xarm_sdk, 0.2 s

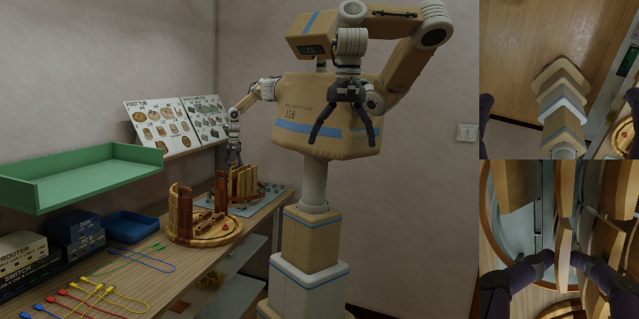R -7 -644 201, 0 0 -100, -47 88 0, 10, tips 0 -12 146, 0 15 147. L 335 400 561, 0 0 -100, 77 -64 0, 126, tips 0 75 146, 0 -74 147. Base. Camera 1030 982 716, -54 -81 -24, -84 55 2
right.set_servo_cartesian([-7.4, -643.9, 200.6, -179.9, -0.1, -152.1])
right.set_gripper_position(69)
right.move_thumb(0.0, -11.5, 146.5)
right.move_index(0.0, 15.3, 146.7)
left.set_servo_cartesian([335.3, 399.9, 561.0, 179.9, 0.0, 50.0])
left.set_gripper_position(850)
left.move_thumb(0.0, 74.6, 146.0)
left.move_index(0.0, -74.0, 146.6)
base.move(0.0, 0.0, 0.0)

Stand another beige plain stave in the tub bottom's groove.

right.set_servo_cartesian([-7.5, -643.9, 200.3, -179.9, -0.1, -152.1])
right.set_gripper_position(0)
right.move_thumb(0.0, 15.5, 128.5)
right.move_index(0.0, -24.7, 119.7)
left.set_servo_cartesian([335.3, 399.8, 561.0, 179.9, 0.0, 50.0])
